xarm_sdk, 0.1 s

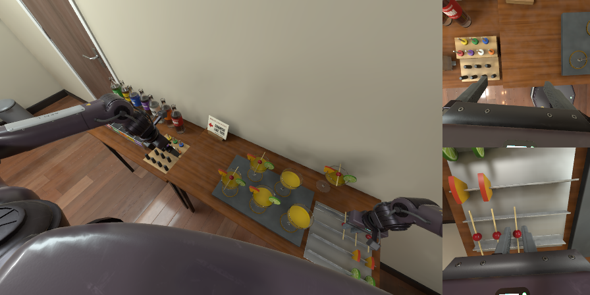R 365 -484 65, 0 0 -100, 27 96 0, 20. L 473 342 243, 27 -13 -96, -43 -90 0, 110. Base. Camera 126 16 820, 56 14 -81, 23 -97 0
right.set_servo_cartesian([365.2, -484.4, 65.5, 180.0, -0.3, 164.1])
right.set_gripper_position(157)
left.set_servo_cartesian([473.1, 341.9, 242.8, 179.9, -17.2, -25.2])
left.set_gripper_position(850)
base.move(0.0, 0.0, 0.0)

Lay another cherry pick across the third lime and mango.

right.set_servo_cartesian([365.1, -483.9, 47.7, 180.0, -0.4, 164.6])
right.set_gripper_position(126)
left.set_servo_cartesian([473.3, 341.7, 242.8, 179.9, -17.2, -25.2])
base.move(0.1, 0.2, 0.0)
